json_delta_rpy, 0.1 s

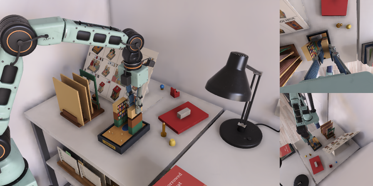R 522 -89 150, 1 0 -100, 25 -97 0, 21. Base. Camera 25 -810 817, 48 67 -57, 80 -60 -3

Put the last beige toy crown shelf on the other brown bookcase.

{"arm": {"position": {"x": 0.0, "y": -0.1, "z": -2.0}, "grip": 0.00}}
